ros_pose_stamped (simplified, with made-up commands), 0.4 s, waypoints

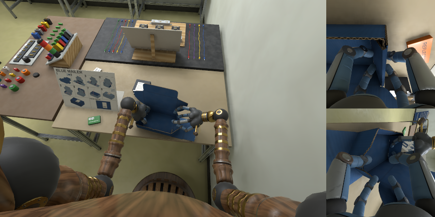R 558 -12 95, 5 85 -53, 73 33 60, 71, tips 0 -46 178, 45 0 179, 0 45 179, -31 7 172. L 577 242 44, 29 -8 -95, -58 78 -24, 37, tips 0 28 177, 39 -1 176, 2 -29 177, -27 1 176. Base. Camera 99 11 1020, 49 8 -87, 16 -99 0
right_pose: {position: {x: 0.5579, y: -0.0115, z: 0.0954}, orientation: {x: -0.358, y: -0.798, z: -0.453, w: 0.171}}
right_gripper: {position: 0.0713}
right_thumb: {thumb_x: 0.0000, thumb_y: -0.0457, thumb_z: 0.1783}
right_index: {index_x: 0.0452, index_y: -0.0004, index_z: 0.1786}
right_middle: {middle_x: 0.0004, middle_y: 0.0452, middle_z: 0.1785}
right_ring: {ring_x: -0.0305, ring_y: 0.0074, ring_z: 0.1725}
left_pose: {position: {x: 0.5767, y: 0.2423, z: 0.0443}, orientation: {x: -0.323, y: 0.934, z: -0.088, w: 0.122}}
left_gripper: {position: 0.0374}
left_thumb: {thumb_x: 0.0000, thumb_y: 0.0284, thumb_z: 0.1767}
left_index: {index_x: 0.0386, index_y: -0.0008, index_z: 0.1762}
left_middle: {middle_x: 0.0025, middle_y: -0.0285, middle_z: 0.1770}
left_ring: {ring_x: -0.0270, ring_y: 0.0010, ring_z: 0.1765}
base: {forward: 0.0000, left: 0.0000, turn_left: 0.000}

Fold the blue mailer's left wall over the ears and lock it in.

right_pose: {position: {x: 0.5567, y: -0.0121, z: 0.0909}, orientation: {x: -0.364, y: -0.795, z: -0.451, w: 0.176}}
right_gripper: {position: 0.0717}
right_thumb: {thumb_x: 0.0000, thumb_y: -0.0456, thumb_z: 0.1785}
right_index: {index_x: 0.0456, index_y: -0.0004, index_z: 0.1787}
right_middle: {middle_x: -0.0001, middle_y: 0.0451, middle_z: 0.1784}
right_ring: {ring_x: -0.0452, ring_y: -0.0004, ring_z: 0.1781}
left_pose: {position: {x: 0.5764, y: 0.2477, z: 0.0364}, orientation: {x: -0.324, y: 0.934, z: -0.085, w: 0.122}}
left_gripper: {position: 0.0200}
left_thumb: {thumb_x: 0.0000, thumb_y: 0.0214, thumb_z: 0.1736}
left_index: {index_x: 0.0287, index_y: -0.0002, index_z: 0.1724}
left_middle: {middle_x: 0.0001, middle_y: -0.0142, middle_z: 0.1694}
left_ring: {ring_x: -0.0128, ring_y: 0.0004, ring_z: 0.1695}
base: {forward: 0.0000, left: 0.0001, turn_left: 0.000}
